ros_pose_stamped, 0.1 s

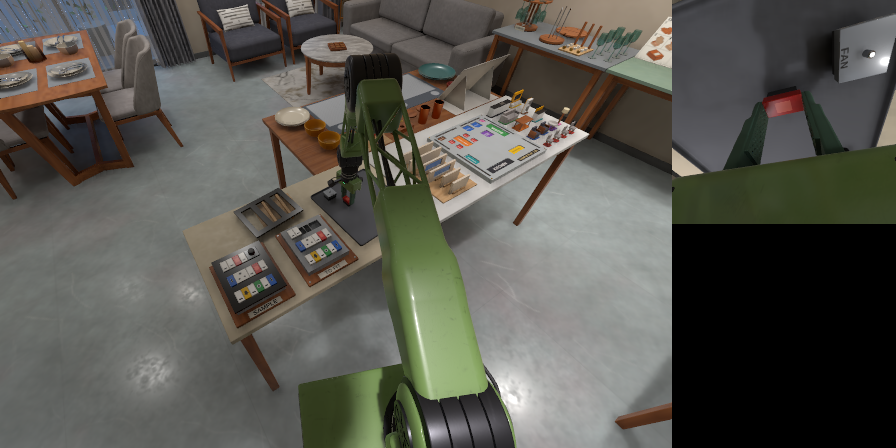R 969 -50 28, 0 0 -100, 88 47 0, 44. Head -11 49. Camera 17 180 987, 65 -12 -75, -18 -98 0
pose: {position: {x: 0.9689, y: -0.0502, z: 0.0278}, orientation: {x: 0.516, y: 0.856, z: 0.000, w: 0.001}}
gripper: {position: 0.0435}
head: {pan: -0.184, tilt: 0.854}

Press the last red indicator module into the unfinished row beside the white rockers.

pose: {position: {x: 0.9680, y: -0.0491, z: 0.0418}, orientation: {x: 0.517, y: 0.856, z: 0.000, w: 0.001}}
gripper: {position: 0.0368}
head: {pan: -0.185, tilt: 0.854}
